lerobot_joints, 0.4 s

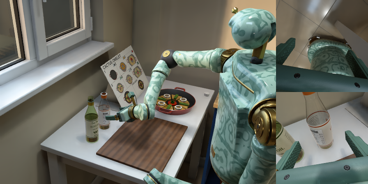R joints 86 39 -124 99 43 -103 -18, 572 -331 878, 74 -53 -42, -58 -81 1, 96. L joints 7 -2 -12 98 40 -122 54, 377 165 709, 0 0 -100, 0 -100 0, 110. Torso joints 336. Base. Camera 442 931 1662, 1 -89 -46, -100 -4 4
{"right_j1.pos": 86.1, "right_j2.pos": 38.9, "right_j3.pos": -123.8, "right_j4.pos": 99.2, "right_j5.pos": 42.6, "right_j6.pos": -103.5, "right_j7.pos": -17.9, "right_grip.pos": 87, "left_j1.pos": 7.2, "left_j2.pos": -2.3, "left_j3.pos": -11.7, "left_j4.pos": 97.9, "left_j5.pos": 40.0, "left_j6.pos": -122.2, "left_j7.pos": 53.6, "left_grip.pos": 100, "t1.pos": 335.5, "forward.pos": 0.0, "left.pos": 0.0, "turn_left.pos": 0.0}

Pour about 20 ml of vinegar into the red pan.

{"right_j1.pos": 82.5, "right_j2.pos": 36.3, "right_j3.pos": -122.5, "right_j4.pos": 83.4, "right_j5.pos": 34.9, "right_j6.pos": -87.5, "right_j7.pos": -25.5, "right_grip.pos": 84, "left_j1.pos": 7.3, "left_j2.pos": -2.1, "left_j3.pos": -11.8, "left_j4.pos": 97.5, "left_j5.pos": 39.9, "left_j6.pos": -121.7, "left_j7.pos": 53.5, "left_grip.pos": 100, "t1.pos": 337.1, "forward.pos": 0.1, "left.pos": 0.1, "turn_left.pos": 0.0}
